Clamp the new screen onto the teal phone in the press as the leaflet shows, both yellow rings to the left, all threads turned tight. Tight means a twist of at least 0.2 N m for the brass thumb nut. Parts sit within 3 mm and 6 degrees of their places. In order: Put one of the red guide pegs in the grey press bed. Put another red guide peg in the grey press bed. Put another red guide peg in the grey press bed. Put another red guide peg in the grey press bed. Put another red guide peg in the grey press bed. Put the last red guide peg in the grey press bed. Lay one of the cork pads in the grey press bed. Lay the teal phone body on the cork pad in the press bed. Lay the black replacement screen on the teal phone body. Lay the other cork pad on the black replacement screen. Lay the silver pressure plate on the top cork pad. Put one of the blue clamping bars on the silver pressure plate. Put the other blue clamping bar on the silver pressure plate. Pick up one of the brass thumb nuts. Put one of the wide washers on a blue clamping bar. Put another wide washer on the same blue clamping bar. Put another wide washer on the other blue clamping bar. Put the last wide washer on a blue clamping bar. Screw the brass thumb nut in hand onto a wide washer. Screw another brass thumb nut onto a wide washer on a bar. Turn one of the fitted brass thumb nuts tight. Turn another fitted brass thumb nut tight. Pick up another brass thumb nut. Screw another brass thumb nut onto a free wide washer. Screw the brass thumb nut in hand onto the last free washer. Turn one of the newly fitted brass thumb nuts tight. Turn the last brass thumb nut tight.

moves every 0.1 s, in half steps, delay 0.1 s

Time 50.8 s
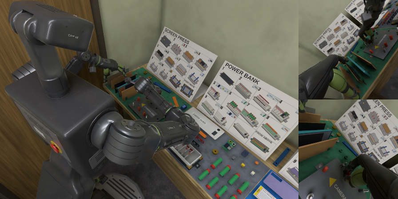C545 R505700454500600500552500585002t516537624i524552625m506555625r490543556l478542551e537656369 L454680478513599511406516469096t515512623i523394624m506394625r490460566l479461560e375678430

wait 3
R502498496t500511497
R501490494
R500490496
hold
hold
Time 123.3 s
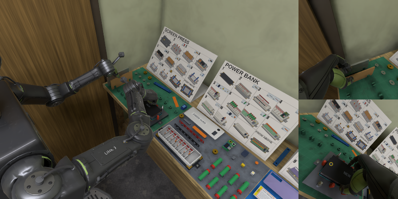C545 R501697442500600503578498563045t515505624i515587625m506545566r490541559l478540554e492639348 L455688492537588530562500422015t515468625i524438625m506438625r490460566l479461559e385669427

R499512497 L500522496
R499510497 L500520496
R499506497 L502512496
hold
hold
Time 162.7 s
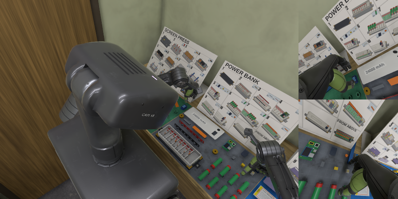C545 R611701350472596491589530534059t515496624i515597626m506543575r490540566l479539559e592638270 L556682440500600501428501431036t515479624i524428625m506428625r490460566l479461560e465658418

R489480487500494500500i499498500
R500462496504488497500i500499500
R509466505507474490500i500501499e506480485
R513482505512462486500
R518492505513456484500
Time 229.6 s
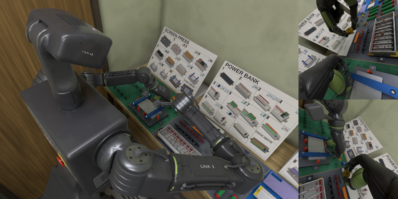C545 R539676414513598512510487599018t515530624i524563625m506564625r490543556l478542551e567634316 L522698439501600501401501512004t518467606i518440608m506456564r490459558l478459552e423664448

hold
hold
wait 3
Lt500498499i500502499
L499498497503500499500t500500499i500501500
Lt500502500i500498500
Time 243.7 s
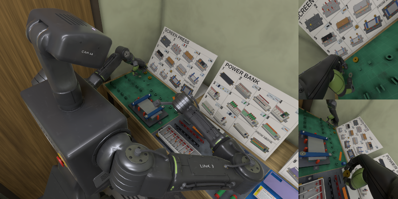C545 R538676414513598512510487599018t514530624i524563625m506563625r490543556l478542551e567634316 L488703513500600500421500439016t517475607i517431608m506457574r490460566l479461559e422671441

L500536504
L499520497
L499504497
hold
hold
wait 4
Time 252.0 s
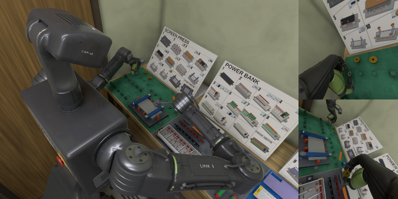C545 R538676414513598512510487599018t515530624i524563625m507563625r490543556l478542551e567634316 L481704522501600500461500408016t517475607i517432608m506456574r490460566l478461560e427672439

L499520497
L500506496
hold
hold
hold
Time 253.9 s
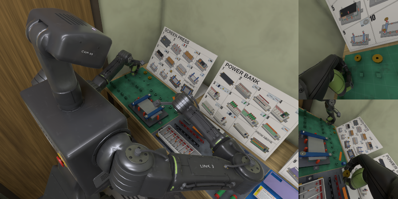C545 R538676414513598512510487599018t515530624i524563625m507563625r490543556l478542551e567634316 L481709524501600500463501407004t517468607i518440609m507456574r490460566l478461560e427672439

Rt503511497 L499476488502502501500t501498498i501504497m500500497r500500497l501500497
L500456475502506501500
L500456444500514500500t500496498m500500497r500500497l501499497
L499470413498520499500m500500497r500500497
L499478400500524500500m500500497r500500497l500500498
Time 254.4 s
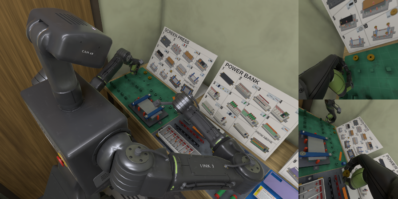C545 R538676414513598512510487599018t516530624i524563625m507563625r490543556l478542551e567634316 L481702515500600501457501410004t518468607i518441607m507456570r490460563l479460556e424674437

Rt500510497m499494498 L501480396500526500500i501504499m500500497r500500497l500500498
L503480395498528499500
L503480397497526501500m500500497r500499498l500499498
L500482398499526502500
L501482396500526500500
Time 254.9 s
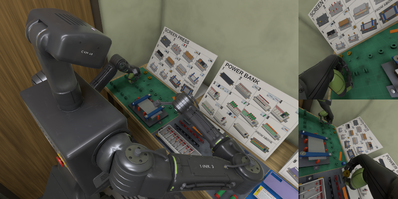C545 R538676414513598512510487599018t516530624i524563625m506563625r490543556l478542551e567634316 L481697488500600501437501423004t518467606i519441608m507456566r490460559l478459553e414682426

L502480394498526499500m500499499r500499499l500499499
L501480396497526501500e482514466
L501482396497528501500
L502484399497526501500r500499499
Rt499510497m500495498 L501486403500524500500
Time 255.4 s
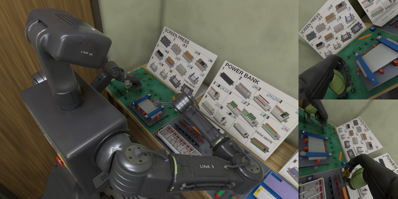C545 R538676414513598512510487599018t516530624i524563625m506563625r490543556l478542551e567634316 L481692460501600501419501441004t518467606i519441608m507455565r490459558l478458552e406686416

L502494415500522500500
L500514445498514499500
L499530477498506499500
L498522495
hold
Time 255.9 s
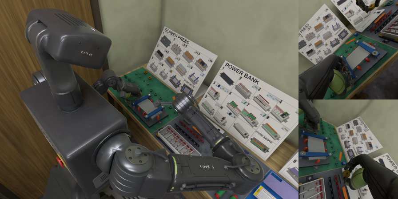C545 R538676414513598512510487599018t515530624i524563625m506563625r490543556l478542551e567634316 L481695444501600501412501452004t518467606i519441608m507455565r490458557l478458552e401687408

hold
hold
hold
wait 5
L498504499493500501500
L499506502488500501500
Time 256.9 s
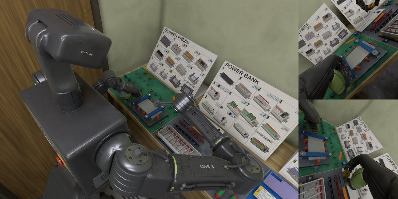C545 R538676414513598512510487599018t515530624i524563625m506563625r490543556l478542551e567634316 L481696445501600500412501452004t518467606i519441608m507455565r490458557l478458552e401687408

L499504502491500500500
L498502499
L498504499
L498506499
L499508497
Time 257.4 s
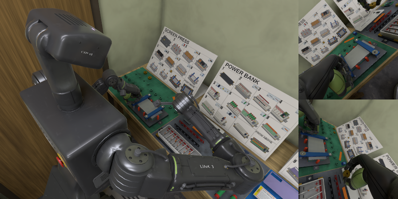C545 R538676414513598512510487599018t515530624i524563625m506563625r490543556l478542551e567634316 L481698445500600495412498452004t518467606i519441608m507455565r490458557l478458552e401687409

L499508497
L498506499
hold
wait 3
Lt500499499i500503499
L498498499502500501500t500500499i500501500
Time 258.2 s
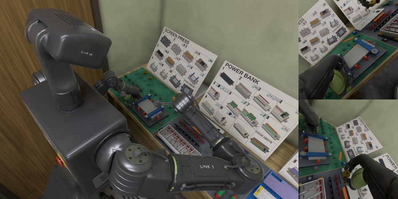C545 R538676414513598512510487599018t515530624i524563625m506563625r490543556l478542551e567634316 L481699445501600495412498452004t518467606i519441608m507455565r490458557l478458552e400687408

Lt500502500i500498500
L500496500500500500500t500505500i500495500
L499484497498500499500t499509500i499489500m500501502r500500502l500500502
L499470497t499507500m500501505r500500503l500502504
L498466499t499503500m500500506r500501504l500501503
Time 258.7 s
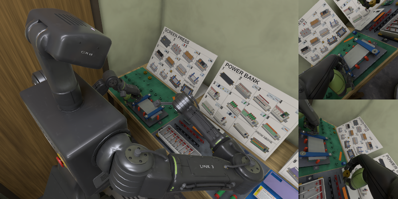C545 R538676414513598512510487599018t515530624i524563625m506563625r490543556l478542551e567634316 L481698445500600495412498452012t518472606i519436608m507456565r490458558l478458552e401687408

L498470499i499499499m500500506r500500504l501502503
L498482499i499500500m500500505l501501503
Lr500500502
Lr500500502l500500502
Ll500500502
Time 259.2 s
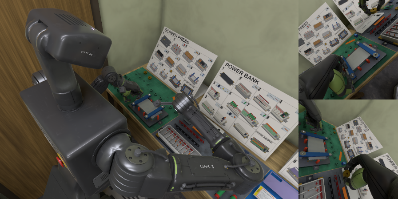C545 R538676414513598512510487599018t515530624i524563625m506563625r490543556l478542551e567634316 L481692445501600495412498452018t517476606i517430608m507456574r490458564l479461558e403687411

Lr500501501
Lt501502504i500497505m499500504r500501501
Lt501511514i501486515m498495523
Lt500525517i503473516m498472544r500501501
Lt499532512i503473510m501448544
Li502482501m502448527
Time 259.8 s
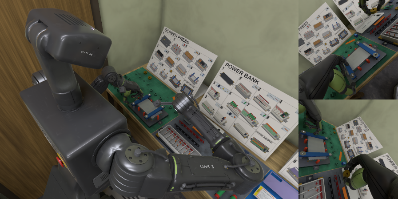C545 R538676414513598512510487599018t515530624i524563625m506563625r490543556l478542551e567634316 L481692445501600495412498452053t517493623i519407625m506444609r490460566l479461560e403687411

Lt498512499i504493499m501464507
Lt498505498i504497499m500482500
Lt499502499
hold
Lm500499500
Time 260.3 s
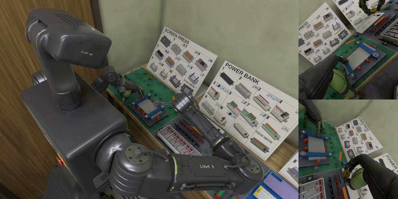C545 R538676414513598512510487599018t515530624i524563625m506563625r490543556l478542551e567634316 L481692445501600495412498452096t515512623i524396625m506394625r490460566l479461560e403687411

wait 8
L508498523500502500500t500483501i500512500m500512500
L517500550502506501500
L523502571503508499500t500485501i500511500m500512500
L527502585503510499500t500486500i500511500m500512500
L529500590503510499500t500486500i500512500m500512500e537480554
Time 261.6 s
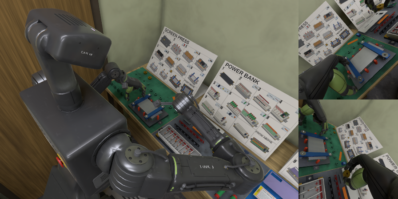C545 R539676414513598512510487599018t515530624i524563625m506563625r490543556l478542551e567634316 L485693454500600495411498455074t515496624i524408625m506405625r490460566l479461560e406685418

L530500593503510499500t500492500i500511500m500512500
L531500591504510497500t500496500i500504500m500511500
L528500592504510497500t500498500i500505500m500505500
L528502592504510500500t500502500i500501500m500501500
L531502591504510500500t500491499i500506499m500504499r500500499l500500499
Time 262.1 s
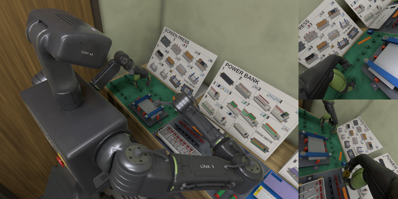C545 R538676414513598512510487599018t515530624i524563625m506563625r490543556l478542551e567634316 L493694480500600497407499464047t515483624i524421626m506422625r490460566l479461560e416678433

L531502591504512497500t500499500i500502500m500502500r499500500l501500500
L531502591504512497500t500490499i500506499m500506499r500500499l500500499
L527506585504510500500t500503500i500499500m500500501r500500501l500500501
L525514572504508500500m500499500
L516524542
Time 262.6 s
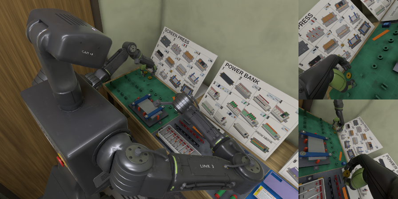C545 R538676414513598512510487599018t515530624i524563625m506563625r490543556l478542551e567634316 L502695506500600499403500474035t515477624i524427625m506427625r490460565l479461559e430664447

L504532514
L498522499l500500499
hold
hold
hold
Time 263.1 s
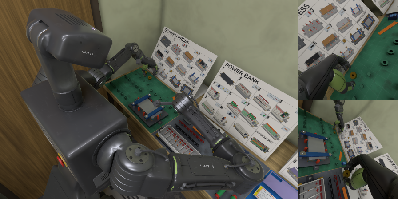C545 R538676414513598512510487599018t515530624i524563625m506563625r490543556l478542551e567634316 L504701512500600500403500476043t515482624i524425625m506424625r490460566l478461560e434660449

hold
hold
L499498497
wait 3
R487504516497488501500 L499512497t500489500i500511500m500511500
R475510534494474503500 L499528497
R464516551490462506500 L499528497500502500500t500489500i500511500m500512500
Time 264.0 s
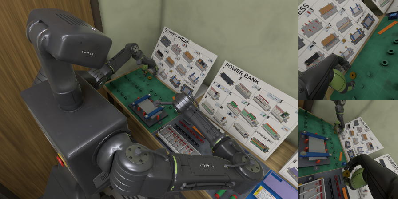C545 R537676415512599512507487599018t515530624i524563625m506563625r490543556l478542551e567634318 L504702512500600501403501476039t515480624i524427625m506426625r490460566l478461559e434660449

R457520563489454508500 L499516497t500498500i500504500m500505500
R453520568488450510500 Lt500498500i500503500m500501500
R453522568488450510500 Li499500500r500500499
R457524559491456509500 Lt500493498i499502499m500502499r500500497l501500498
R467530546493464505500 Lt501490497i499504499m500505498
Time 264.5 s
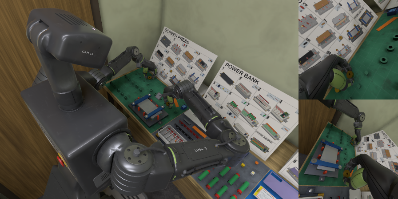C545 R526682432502600503466497594018t515530624i524563625m506563625r490543556l478542551e562632338 L504707512500600501403500477021t515472624i524437625m506436625r490460566l478461559e435661448

R481532524496478503500 L499498497t500495498i500502499m500503498r500500497l501499497
R492530507 Lt500495499i500504499m500505499r500500497
R499518497 Lm500504499r500500497l500500498
L498492495t500494499r500500497l500500498
L496472486t500493499r500500497l500500498
